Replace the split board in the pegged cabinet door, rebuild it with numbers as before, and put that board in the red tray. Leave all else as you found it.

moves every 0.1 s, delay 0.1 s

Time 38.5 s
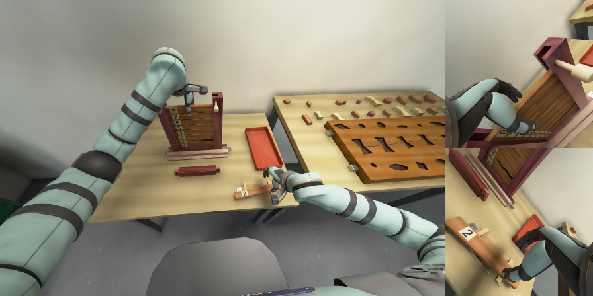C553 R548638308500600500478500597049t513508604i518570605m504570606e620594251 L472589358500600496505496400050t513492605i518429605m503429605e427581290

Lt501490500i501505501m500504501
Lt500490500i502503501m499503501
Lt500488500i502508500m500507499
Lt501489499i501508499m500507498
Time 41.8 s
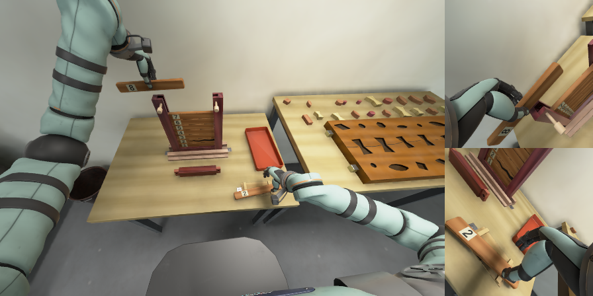C553 R548639308500600500478500597049t513508604i518570605m504570606e621594251 L442565356500600491504491400007t514467604i519447604m503448604e413568290

L448501495e479505488
L451510496500500501500e483510487
L456521498
L467533500501500502500
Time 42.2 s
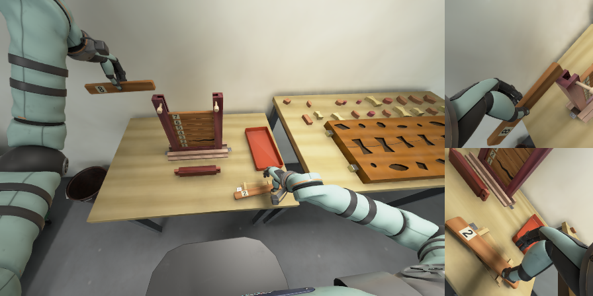C553 R548638308500600500478500597049t513508604i518570605m504570606e621594251 L419567355499600491504491401007t514467604i519447604m503448604e404571285

L477542502
L484547503
L488549503
L490549503501500501500
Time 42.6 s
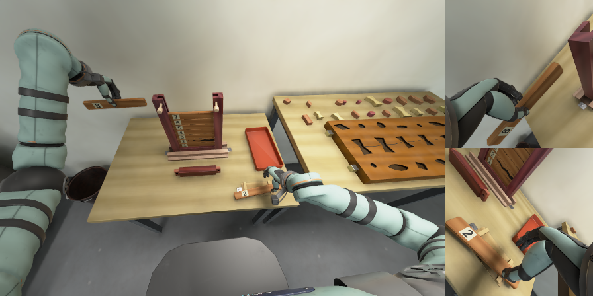C553 R549639308500600500478500597049t513508604i518570605m504570606e621594251 L407586356498600491504492400007t514467604i519447604m503448604e400582278

L490549503
L490548503
L490549503501500501500
L490549503
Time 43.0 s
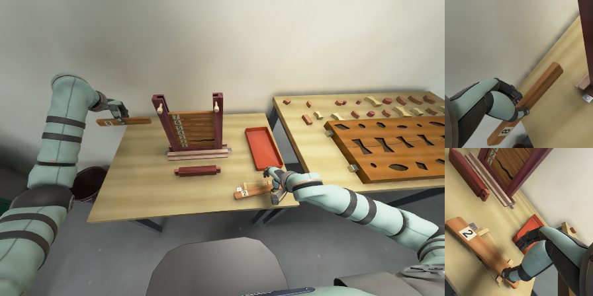C553 R548639308500600500478500597049t513508604i518570605m504570606e621594251 L403609358497600492504492400007t514467604i519447604m503448604e400592271

L490548503
L490549503
L492548503501500501500
L495544501
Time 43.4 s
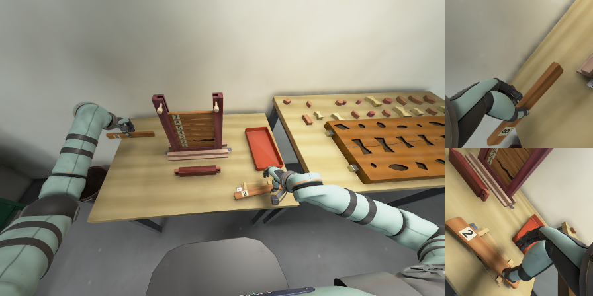C553 R549639308500600500478500597049t513508604i518570605m504570606e621594251 L398631360496600492504492400007t514467604i519447604m503448604e402597268

L498537500
L500526499
L501517499
L501512499
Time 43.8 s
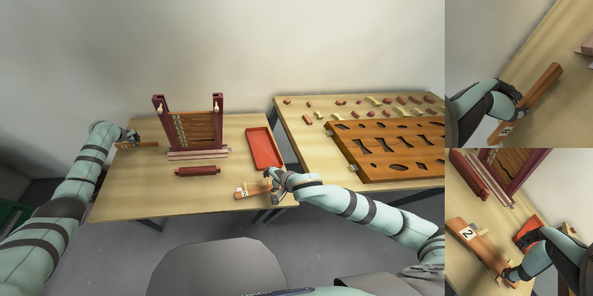C553 R549639308500600500478500597049t513508604i518570605m504570606e621594251 L396649360496600493504493400007t514467604i519447604m503448604e405600267

L501509499
L500504499
hold
hold
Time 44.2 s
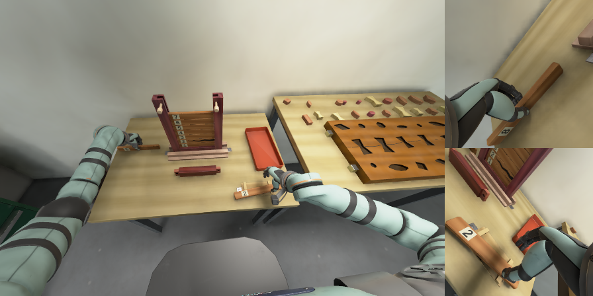C553 R548639308500600500478500597049t513508604i518570605m504570606e621594251 L396653361496600493505493400007t514467604i519447604m503448604e406600268

hold
hold
L501499500
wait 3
Lt500494498i500503499m500502499
Lt501500500i500501500m500501500
Lt500501500i500499500m500499500
Lt500502500i500498500m500498500
Lt500502500i500497500m500497500
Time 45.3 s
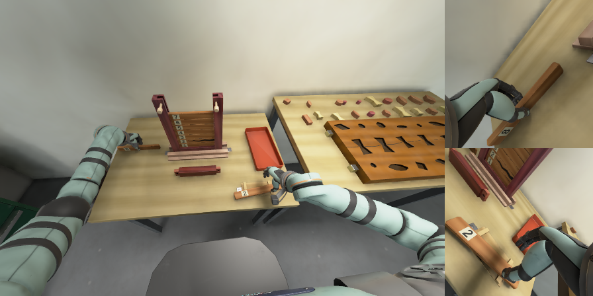C553 R548639308500600500478500597049t513508604i518570605m504570606e621594251 L397653361496600493505493400010t515469605i519446604m503447604e406600268

Lt500502500i500497500m500497500
Lt499512500i500492501m500492501
Li499493501
Lt499510500i499495501m500496501
Lt499505500i499499501m500500501
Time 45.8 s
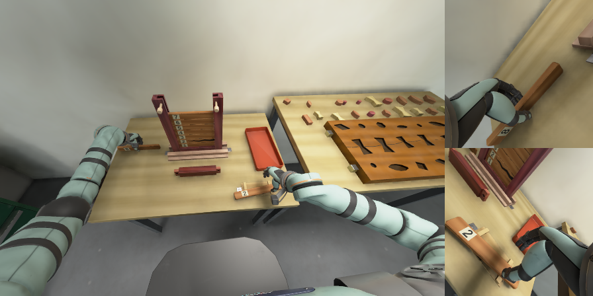C553 R548639308500600500478500597049t513508604i518570605m504570606e621594251 L397653361496600493505493400025t514477605i519439605m503440604e406600268

Li499502500
hold
Li500501500
hold
L500494499
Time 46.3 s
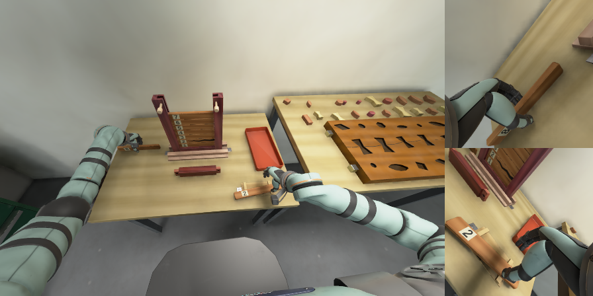C553 R548639308500600500478500597049t513508604i518570605m504570606e621594251 L397653361496600493505493400030t513482605i518439605m503440605e406600268

L500486499
L503479496m500499500
L508473493
L517471486
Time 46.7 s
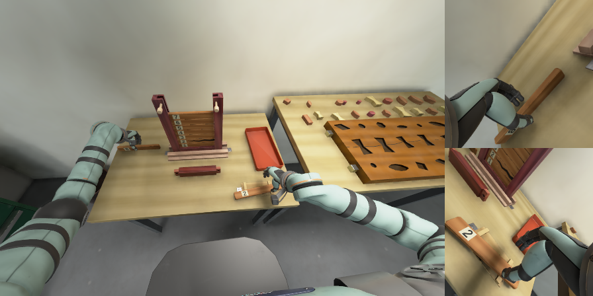C553 R548639308500600500478500597049t513508604i518570605m504570606e621594251 L398647360495600493505493400030t513482605i518439606m503440605e405600267

L527473478500500499500
L534475472
L536475471500500499500
L537474471
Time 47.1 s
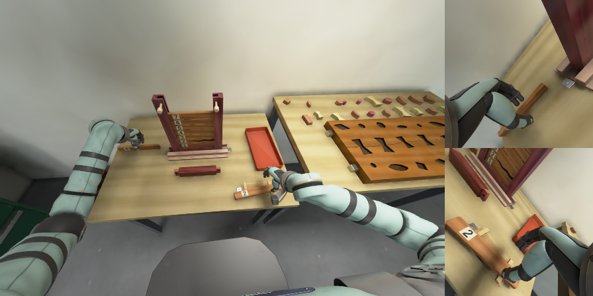C553 R549639308500600500478500597049t513508604i518570605m504570606e621594251 L410635350496600494505494400030t513482605i518439606m503439605e404606259

L537474471500500499500e511514490
L536475471
L537475471
L537474471500500499500
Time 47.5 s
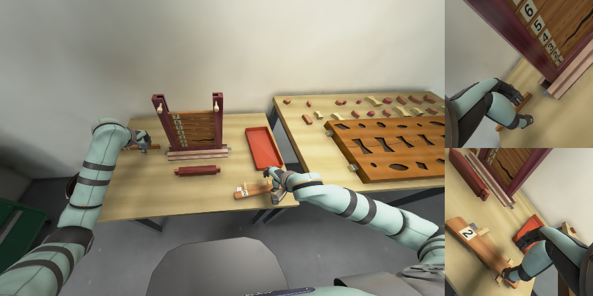C553 R548638308500600500478500597049t513508604i518570605m504570606e621594251 L426624338496600495505495400030t513482605i518439606m503439605e408612254

L537475471
L537475471499500498500
L538474472
L539472480e531501516
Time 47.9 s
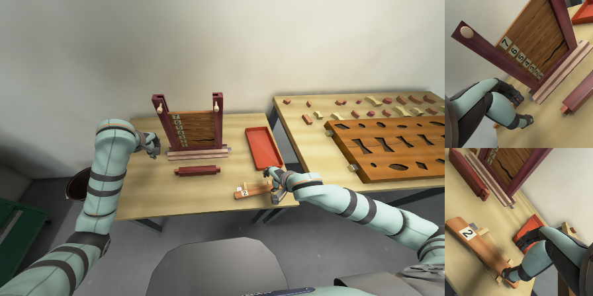C553 R548638308500600500478500597049t513508604i518570605m504570606e620594251 L442613325498600496505496400030t513482605i518439606m503439605e416616254

L540469491500501499500e520489527
L539468504e505476538
L534470519e494464545
L529472529500500499500e491456546
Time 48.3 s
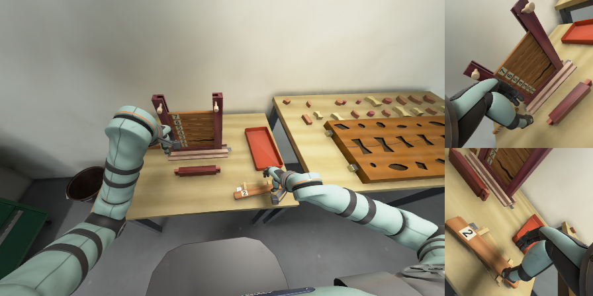C553 R548639308500600500478500597049t513508604i518570605m504570606e620594252 L459600324499600496504496400030t513482605i518439606m503439605e424611265

L526472534e494454541
L522475538e499454535
L518478542501500498500e506460528
L511484544
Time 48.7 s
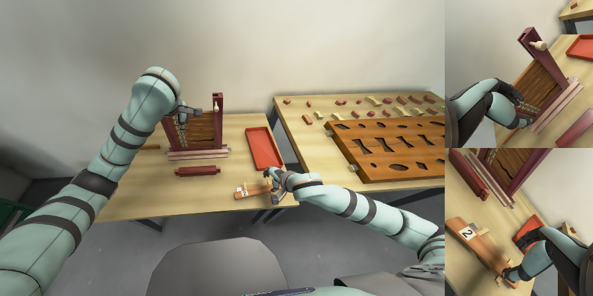C553 R548639308500600500478500597049t513508604i518570605m504570606e620594251 L470590340499600496505496400030t513482605i518439606m503439605e422591283

L503494543
L498505534
L498514520
L498518508
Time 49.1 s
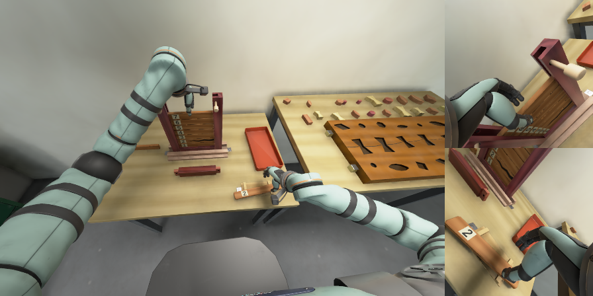C553 R548639308500600500478500597049t513508604i518570605m504570606e620594251 L472590357500600495505495400030t513482605i518439606m503439605e427582290

L498518502
L498513499
L499505499
hold
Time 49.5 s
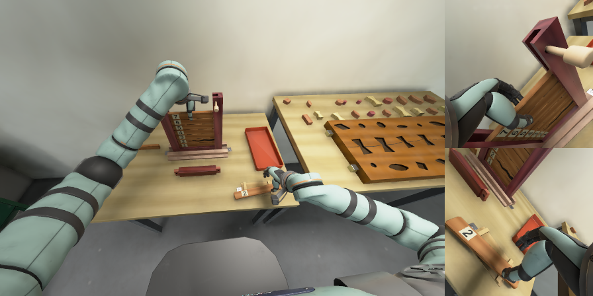C553 R548638308500600500478500597049t513508604i518570605m504570606e620594251 L472597358500600496505496400030t513482605i518439606m503439605e427585288

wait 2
Lt499494501i500503501m500503501
Lt500491500i501507499m500507498
Lt500490499i501507499
Lt502488498i500507499m500507498
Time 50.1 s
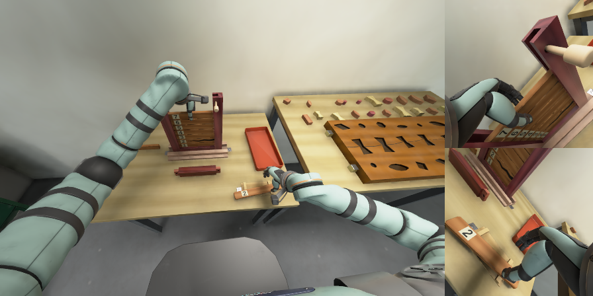C553 R548638308500600500478500597049t513508604i518570605m504570606e620594251 L472597358500600497504497400024t513478606i518442606m503441606e427585288

Lt502489498i499507498m500506498
Lt502490498i499507498m500506498
Lt501490497i499507497m500506497
Lt501489497i500507498m501507497
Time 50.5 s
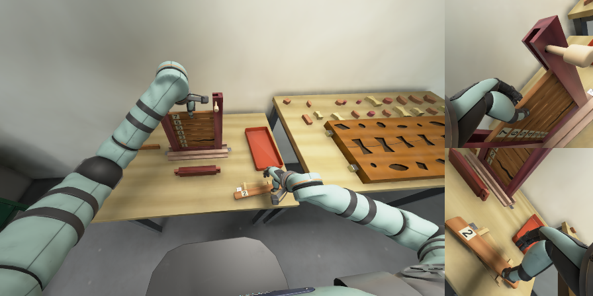C553 R548638308500600500478500597049t513508604i518570605m504570606e620594251 L472597358500600497504497400008t514469604i518448605m503448603e427585288

Lt500489497i500507498
Lt499488496
hold
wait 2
L499492498
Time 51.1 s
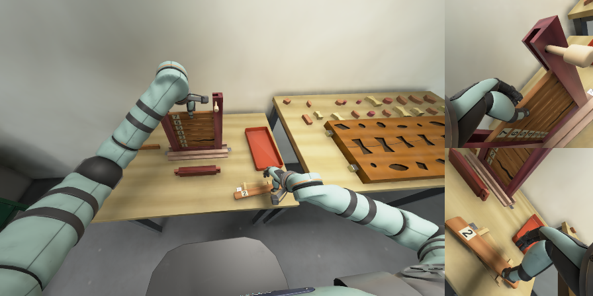C553 R548638308500600500478500597049t513508604i518570605m504570606e620594251 L472597358500600497504497400007t514469605i519449604m504450603e427585288

L499485498
L499475499
L499467499
L499463498
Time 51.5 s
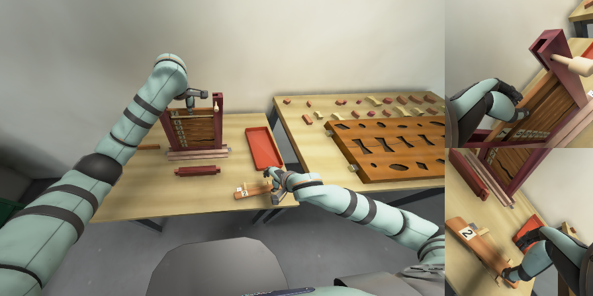C553 R548638308500600500478500597049t513508604i518570605m504570606e620594251 L472591358500600497504497400007t514469605i519449604m504450603e427582289

L499462498
L499462499498500500500
L499465499497500500500
L500473499496500500500
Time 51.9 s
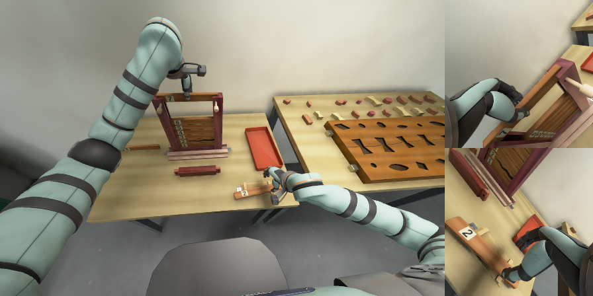C553 R548638308500600500478500597049t513508604i518570605m504570606e620594251 L472575358500600495505495400007t514469605i519449604m504450603e430573294

L499481499496500499500
L499489499497500499500
hold
hold
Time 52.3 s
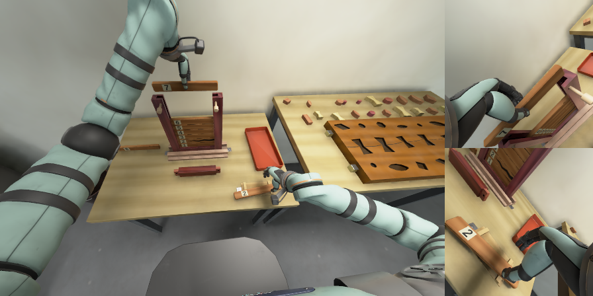C553 R548639308500600500478500597049t513508604i518570605m504570606e620594251 L472567358501599490504490401007t513469605i519449604m504450603e432565296

hold
L499499498
hold
L498499497
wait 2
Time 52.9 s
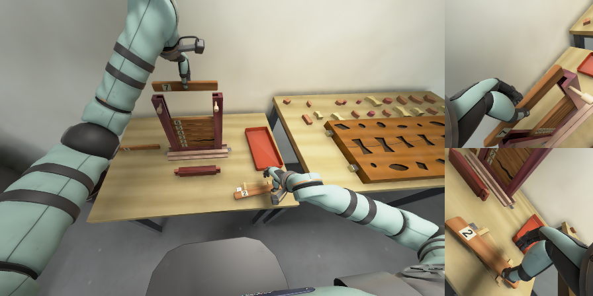C553 R548638308500600500478500597049t513508604i518570605m504570606e620594251 L472567358501599489504489401007t513469605i519449604m504450603e432565296

hold
L494498492
L489498484e481502496
L481498475e461494493
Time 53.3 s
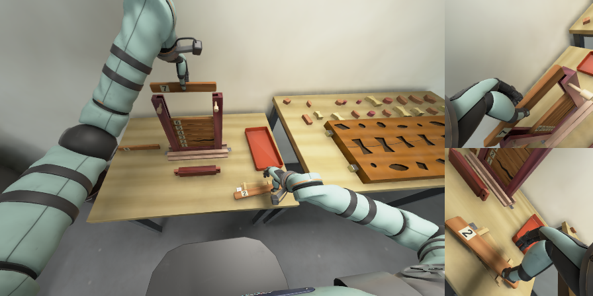C553 R548639308500600500478500597049t513508604i518570605m504570606e620594251 L470567356501599490504490401007t513469605i519449604m504450603e430566296

L474498466500500500500e446486487
L470499460e443484482
L468499457e449489478
L467501458e455496475
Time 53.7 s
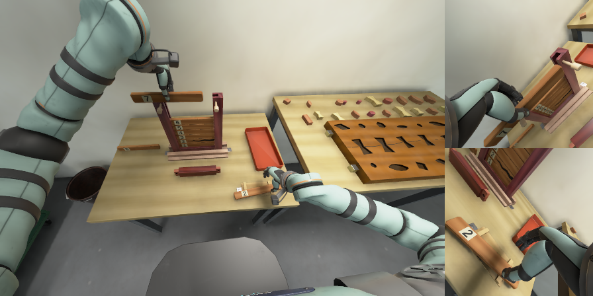C553 R548638308500600500478500597049t513508604i518570605m504570606e621594251 L459567341501600491504491401007t513469605i519449604m504450603e409561290

L466504461e459500471
L464513470e466513469
L463522480e474526469
L465532493e485538473
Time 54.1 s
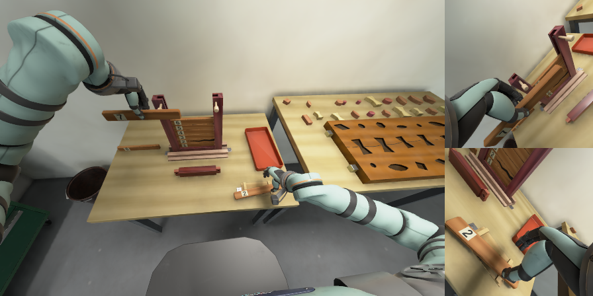C553 R548639308500600500478500597049t513508604i518570605m504570606e620594251 L444572327501600491504491401007t513469605i519449604m504450603e391563278

L468538505e497546477
L470540512500499500500e506548480
L472540514e511545482
L473540514e513540483
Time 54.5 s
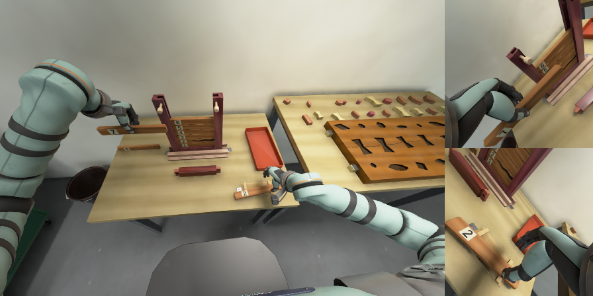C553 R549639308500600500478500597049t513508604i518570605m504570606e621594251 L430589329502599490505490401007t513469605i519449604m504450603e388582266

L473540514e513534484
L472541514e512528484
L472541514
L473540514
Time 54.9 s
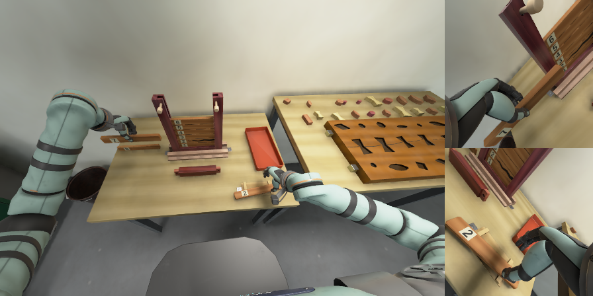C553 R548638308500600500478500597049t513508604i518570605m504570606e621594251 L418607336502599490505490401007t513469605i519449604m504450603e393597259

L473541514
L473541515
L473540515
L474541513
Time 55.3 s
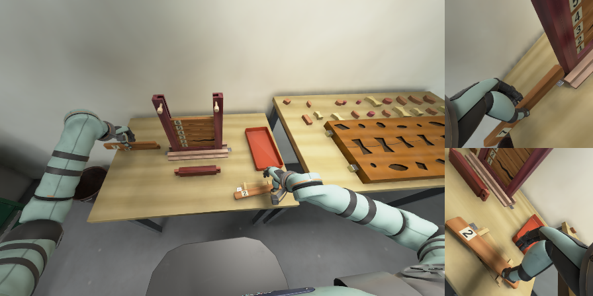C553 R549639308500600500478500597049t513508604i518570605m504570606e621594251 L406626343502599489505489401007t513469605i519449604m504450603e395602255

L478542512
L486541508
L493536503
L498526500
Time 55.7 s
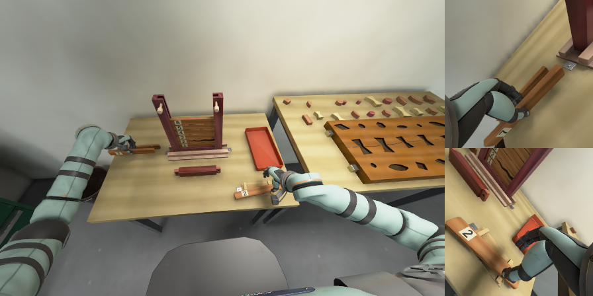C553 R549639308500600500478500597049t513508604i518570605m504570606e621594251 L398645347502599489505489401007t513469605i519449604m504450603e398604255

L500517499
L500512500
L500509500
L501505499
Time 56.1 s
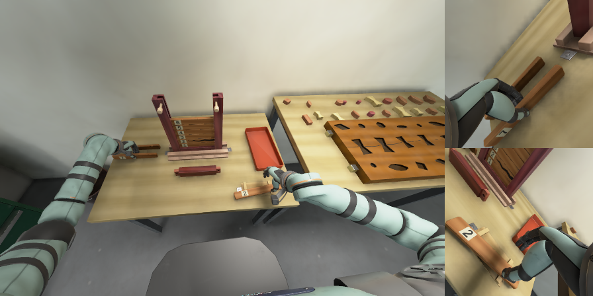C553 R548639308500600500478500597049t513508604i518570605m504570606e621594251 L397653347502599490505490401007t513469605i519449604m504450603e400606255

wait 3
Lt500494498i500503499m500503499
Lt500499500i500500501m500501500
Lt500501500i500499500m500499500
L500498499t500501500i500498500m500498500
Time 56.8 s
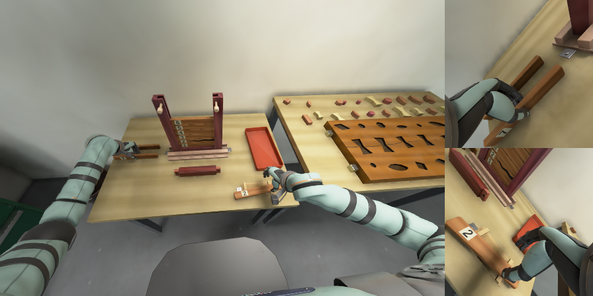C553 R548639308500600500478500597049t513508604i518570605m504570606e620594251 L398654348502600490505490401009t513470605i519449605m504449603e400606255

L500491499t500502500i500497500m500497500
L501482499t500503500i500497500m500497500
L507474496t500511499i500491500m500491501
L516470492i499493501m500491502
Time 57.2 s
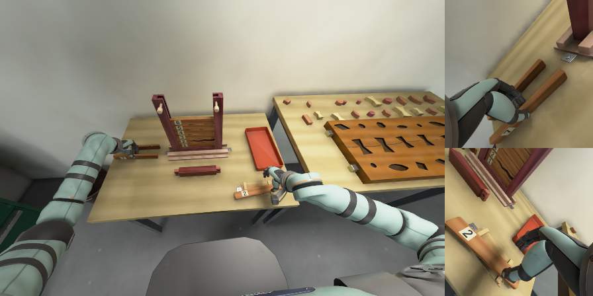C553 R549639308500600500478500597049t513508604i518570605m504570606e621594251 L398649347502600490505490401014t513473605i519446605m504446603e399605255

L528470487501500500500i499495501m500494502
L538472482t499504500i499499500
L543473480m500501501e509511494
L544473480500500500500
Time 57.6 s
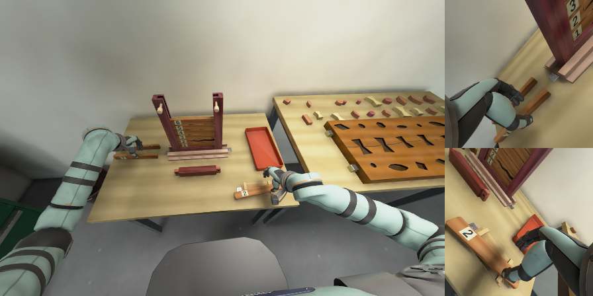C553 R549639308500600500478500597049t513508604i518570605m504570606e621594251 L412636341501600492505492400030t513482604i518440605m504439605e399607252

L544472480501500500500
L544472480
L544472479t500499500
L544472480500501500500
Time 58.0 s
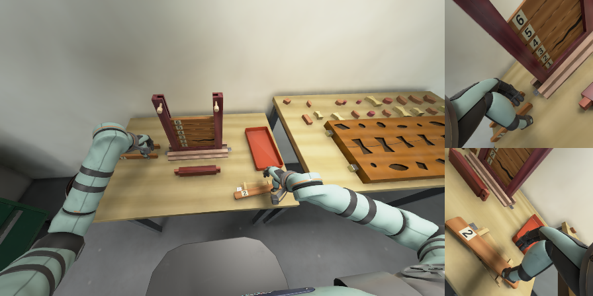C553 R548638308500600500478500597049t513508604i518570605m504570606e621594251 L431624332501600493505493400030t512483604i518440605m504440605e404611251

L544471484501501500500
L545471488
L544469498
L542468509501500500500e538490534
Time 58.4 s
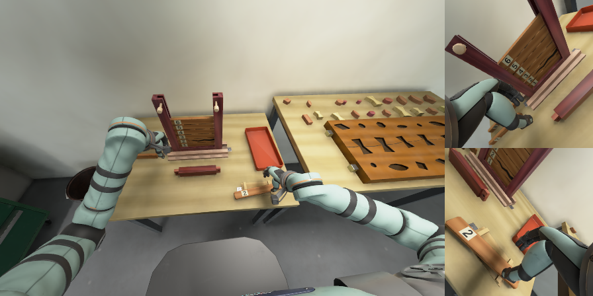C553 R548638308500600500478500597049t513508604i518570605m504570606e620594251 L451612327500600495505495400029t513482604i518440605m504440605e413612258

L539470520e536484535
L535471528
L529474534501500500500
L523478539e510465533
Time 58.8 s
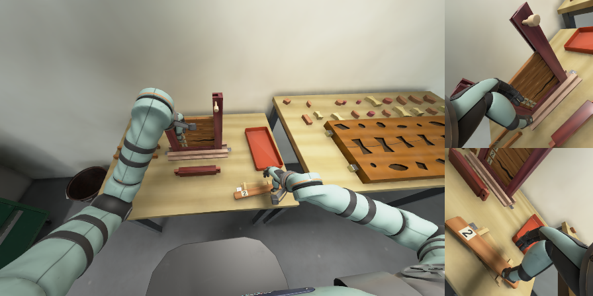C553 R548639308500600500478500597049t513508604i518570605m504570606e620594251 L467599337500600495505495400029t513482604i518440605m504440605e429605274

L512486542e499466527
L501496541
L497508530
L496517516
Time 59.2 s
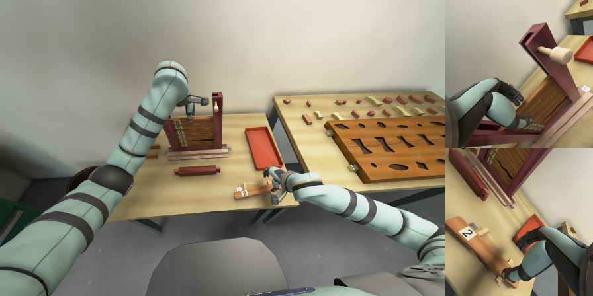C553 R548638308500600500478500597049t513508604i518570605m504570606e620594251 L472596355500600495505495400029t513482604i518440605m504440605e432591286

L497520506
L498517500
L498509499
L499502499
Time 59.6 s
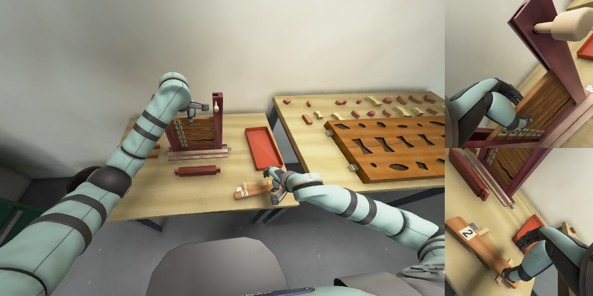C553 R548638308500600500478500597049t513508604i518570605m504570606e620594251 L472604358500600496505496400029t513482604i518440605m504440605e430592285

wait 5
L499498499
hold
hold
L499498499t501493500i500503500m499505500
Lt500492500i501505500m499506499
Lt500492500i501506499m499507498
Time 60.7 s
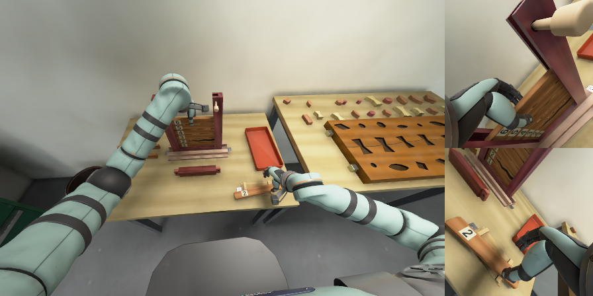C553 R548638308500600500478500597049t513508604i518570605m504570606e620594251 L472604358500600496505496400025t513479605i518441605m504442606e430592285

Lt501492499i500507498m500507497
Lt501491499i500507498m500507497
Lt501491499m501506498
Lt501492498i500505499m501506497
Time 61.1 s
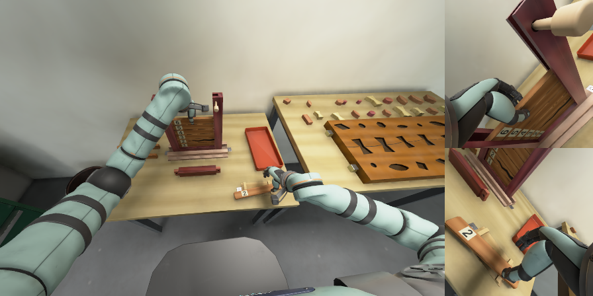C553 R548638308500600500478500597049t513508604i518570605m504570606e620594251 L472604358500600496505496400009t514470604i518448604m503449603e430592285

Lt501490497m501506496
Lt500489497m500506497
Lt500489496
Lt499488496
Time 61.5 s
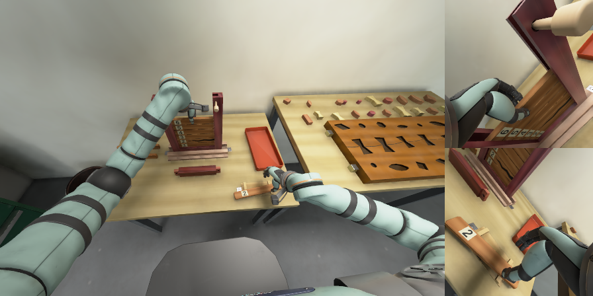C553 R548638308500600500478500597049t513508604i518570605m504570606e620594251 L472604358500600496505496400007t514469604i519449604m504449602e430592285

hold
L499497499
L499490499
L499481499
L500469499
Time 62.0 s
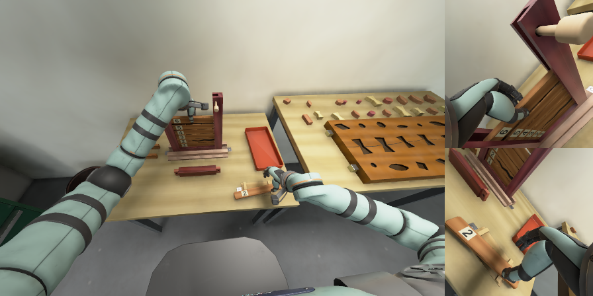C553 R548638308500600500478500597049t513508604i518570605m504570606e620594251 L472601358500600496505496400007t513469604i519449604m503449603e430591285

L500460498
L499456498
L499455499
L499455499
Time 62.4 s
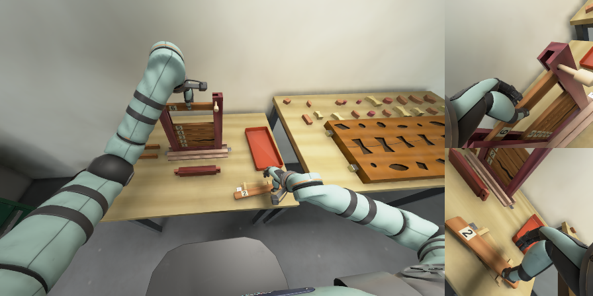C553 R548638308500600500478500597049t513508604i518570605m504570606e620594251 L472584358500600496505496400007t513469604i519449604m503449603e433584289

L499457499498500500500
L499466499496501500500e506472510
L499476499495500499500e500474508
L499487499e498484505
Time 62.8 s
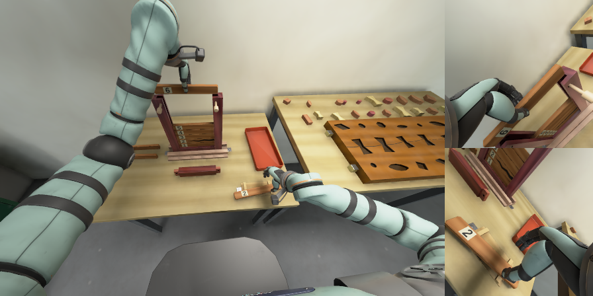C553 R548639308500600500478500597049t513508604i518570605m504570606e620594251 L472568358500600492504492400007t513469604i519449604m503449603e437573295

L499495498499500500500
hold
hold
L493499493e489501499
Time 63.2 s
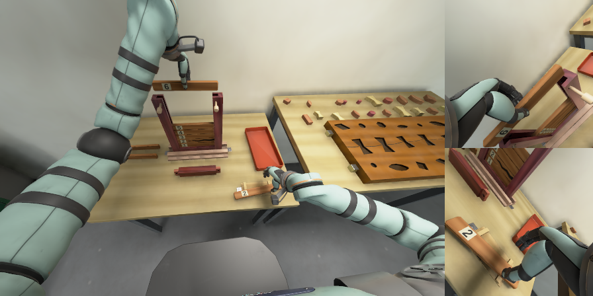C553 R548638308500600500478500597049t513508604i518570605m504570606e620594251 L472566358501599490504490401007t513469604i519449604m503449603e437568296

L486499485e475501497
L477498476e457498493
L469497468501500499500e441491488
L464499463e434485481
